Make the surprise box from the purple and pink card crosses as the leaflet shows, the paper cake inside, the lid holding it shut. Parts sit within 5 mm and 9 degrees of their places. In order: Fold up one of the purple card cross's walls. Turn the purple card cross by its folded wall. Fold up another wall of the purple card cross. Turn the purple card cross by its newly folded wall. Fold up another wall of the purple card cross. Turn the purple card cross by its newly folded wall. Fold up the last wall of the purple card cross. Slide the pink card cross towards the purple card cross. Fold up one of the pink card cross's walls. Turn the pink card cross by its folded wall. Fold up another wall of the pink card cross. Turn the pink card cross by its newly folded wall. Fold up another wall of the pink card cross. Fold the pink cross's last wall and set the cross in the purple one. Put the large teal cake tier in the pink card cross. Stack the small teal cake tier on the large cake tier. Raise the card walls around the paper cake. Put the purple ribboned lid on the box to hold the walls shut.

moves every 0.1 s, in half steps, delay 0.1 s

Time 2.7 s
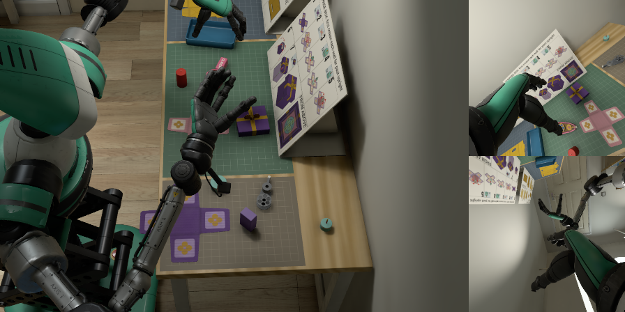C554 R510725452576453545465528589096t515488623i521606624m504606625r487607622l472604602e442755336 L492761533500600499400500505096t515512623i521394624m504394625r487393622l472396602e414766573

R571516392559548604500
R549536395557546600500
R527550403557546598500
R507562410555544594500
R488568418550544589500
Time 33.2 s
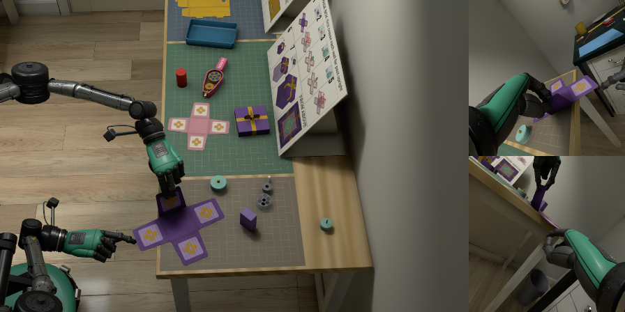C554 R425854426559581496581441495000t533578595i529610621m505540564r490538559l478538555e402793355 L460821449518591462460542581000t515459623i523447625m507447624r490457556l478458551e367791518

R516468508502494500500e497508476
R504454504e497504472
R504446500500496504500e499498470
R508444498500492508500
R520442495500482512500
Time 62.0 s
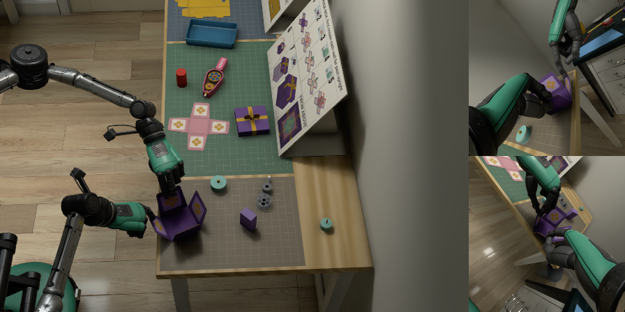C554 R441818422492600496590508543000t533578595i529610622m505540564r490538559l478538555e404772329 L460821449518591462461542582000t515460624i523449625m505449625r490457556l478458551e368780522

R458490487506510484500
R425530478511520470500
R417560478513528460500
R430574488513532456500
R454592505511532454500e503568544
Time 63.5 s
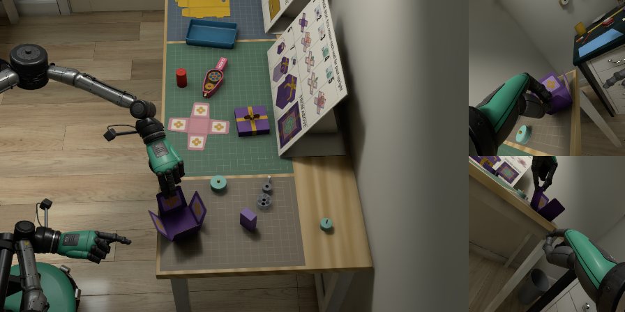C554 R422853425559581497581441496000t533578595i529610622m505540564r490538559l478538555e397802348 L460821449518591462461542582000t514460624i523449625m506449625r490457556l478458551e368779522

L528496501
L532498501
R500498500 L524502501t501487495i499507497m500505497
R500488500 L512502500t500496499i500503499m500502499
R500474500e496504490 Lt500501500i500499500m500499500
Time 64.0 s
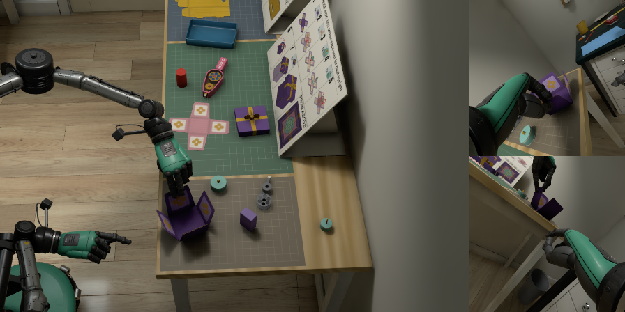C554 R422853425558581498581442496000t533578595i529610622m505540564r490538559l478538555e397802348 L466821450518591462461542582000t514460624i523449625m506449625r490457556l478458551e372780518

R498456500e496504484 L500500500t500501500i500498500
R498442500500500498500 L500500500t500501500i499498500m500498500
R500430500 L500498502t500502500i500497500m500498500
R500426500 L498492506t500506500i499493500m500493500r500501501l500501501
R500430500e514472496 L496476512t501511500i500487500m500488500r500501502
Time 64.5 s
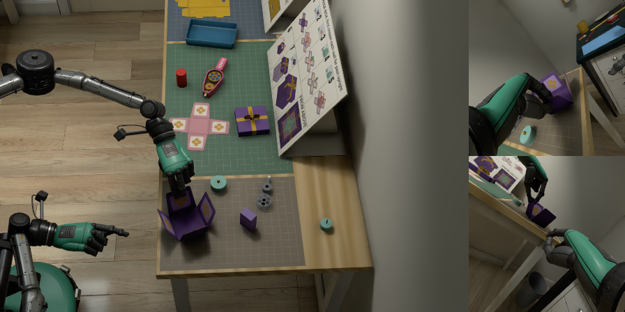C554 R422841425559581498581441496000t533578595i529610622m505540564r490538559l478538555e398801346 L467821450518591462461542582002t514463624i523447625m506446625r490457556l478458551e373781518

R500436500 L490458516i500488500m500489500r500500505l501502505
R498450502e504494498 L482432511m500493500r500501504l501501503e483468522
R498466500e494512496 L474418505r500501507l501501505e479462523
R500482500e492514496 L478434499l501501504
L488462500r500501504l500501504
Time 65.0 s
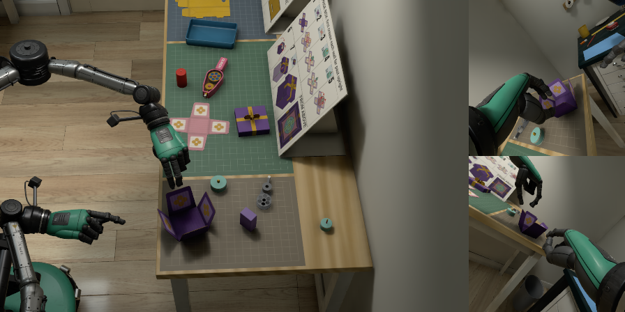C554 R422826425559581497581441496000t533578595i529610622m505540564r490538559l478538555e399798345 L463808453518591462461542582026t515474624i523433625m506433625r490459562l478460555e369775522

L496486500r500500502l500500502
hold
hold
hold
hold
B500506500
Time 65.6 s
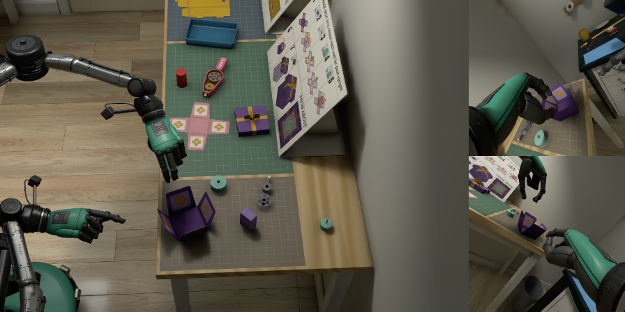C554 R422825425559581497581441496000t533578595i529610622m505540564r490538559l478538555e399798345 L462803452518591462461542582026t515474624i523433625m506433625r490460566l478461559e368773523

B499515500
B498526500
B498536500
B497545500
B497550500
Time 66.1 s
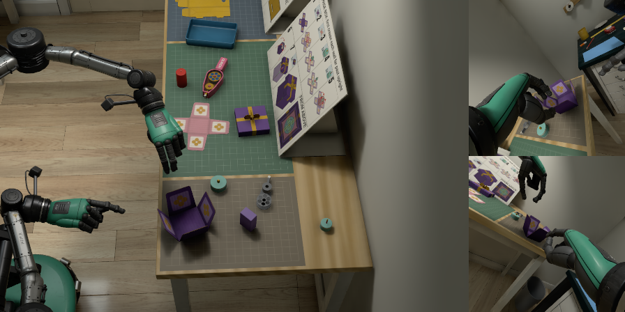C554 R421825434559581498581441496000t533578595i529610622m505540564r490538559l478538555e398798354 L460803462518591462461542582026t515474624i523433625m506433625r490460566l478461559e367773532

B497553500
R498500500 L498498500 B497554500
B496553500
B497549500
B497543500
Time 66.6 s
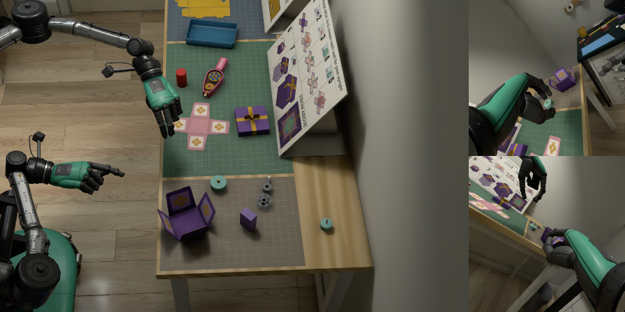C554 R417826462559581497581441496000t533578595i529610622m505540564r490538559l478538555e394798382 L457803490518591462461542582026t515474624i523433625m506433625r490460566l478461559e364773560

B498535500
B498526500
B499515500
hold
hold
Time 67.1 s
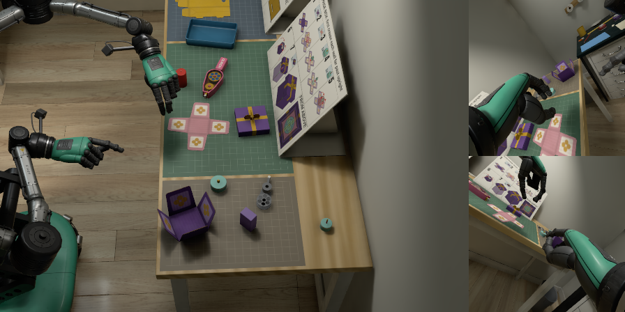C554 R415826479559581497581441496000t533578595i529610622m505540564r490538559l478538555e392798399 L455803507518591462461542582026t515474624i523433625m506433625r490460566l478461559e361773577

hold
hold
hold
hold
hold
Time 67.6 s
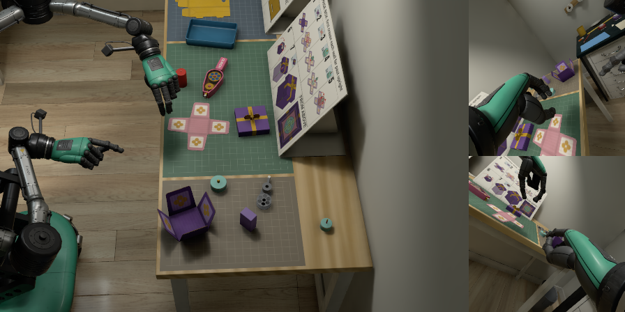C554 R415825479559581497581441496000t533578595i529610622m505540564r490538559l478538555e392798399 L455803506518591462461542582026t515474624i523433625m506433625r490460566l478461559e361773577

hold
Lt502499500i501498500
Lt523488499i502485501m500490503r500500502l501500501
Lt544470488i503455494m500466504r499498525l500501510
Lt547452472i503435478m499436492r496463552l494485537
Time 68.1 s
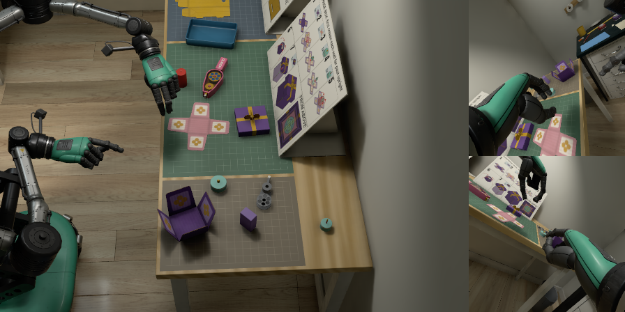C554 R415825479559581497581441496000t533578595i529610622m505540564r490538559l478538555e392798399 L455803506518591462461542582027t522471625i524428626m506430626r490460566l479461560e361773577

Lt525443459i501445472m498430475r493410537l485446541
Lt495449460i500474482r494406506l480420513
Lt488472477i499492493l486438491
Lt491490493i500498498r500484490l496471484
Lt498503505i501505504m500515511r500501501l500492493
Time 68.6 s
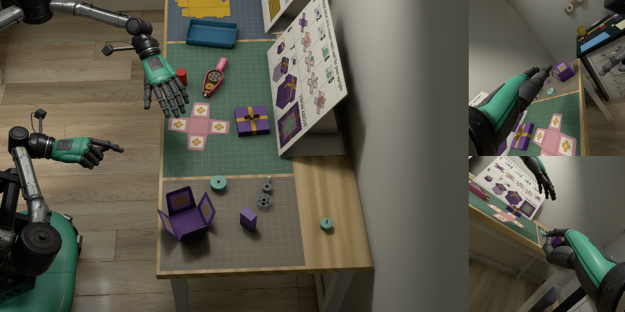C554 R415825479559581497581441496000t533578595i529610622m505540564r490538559l478538555e392798399 L455803506518591462461542582030t561400576i527360601m505350605r483365606l460387595e361773577

Lt494510512i502515513m500570520r502537516l502514509
Lt486516516i502521515m500604487r505586500l510557513
Lt478517513i502518511m501584449r507591456l517580483
Lt481513507i501510505m500537443r505554439l514559457
Lt488507502l510522456
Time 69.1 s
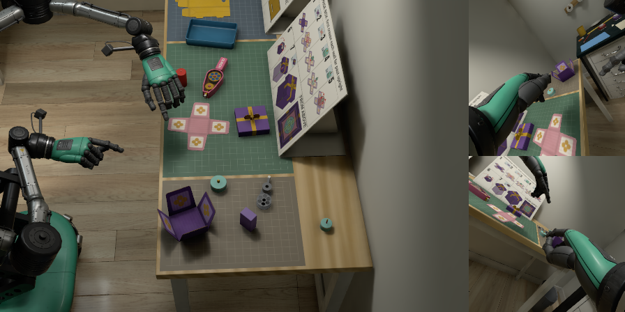C554 R415825479559581497581441496000t533578595i529610622m505540564r490538559l478538555e392798399 L455803506518591462461542582000t548411591i528382618m505443610r486432615l466422604e361773577

Lt496503499i500500499l503502481
Lt499502501i500500499m500500497r500499496l501500495
R506498502500496502500 L502500504502496500500t500502501i501498498m500500498l500499497
R524492505500488508500 L506502512506482502500t500501500i501497498r500500499
R552486509500476516500 L511506526510466506500
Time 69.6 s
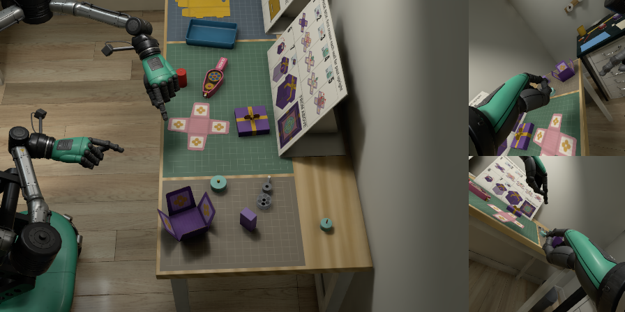C554 R415825479558581498581442497000t533578595i529610622m505540564r490538559l478538555e392798398 L455803507518591463460542582000t533421595i528394624m505460564r490462559l478463557e361773577

R582478518497460526500e510452434 L519510541516446512500
R609472525495448532500e512434432 L525516553519432519500
R629466530491440538500e513424450 L530520561519424521500
R637464534487438538500e518424483 L534524565515424520500
R635462536487440534500e523428523 L532528561511434520500
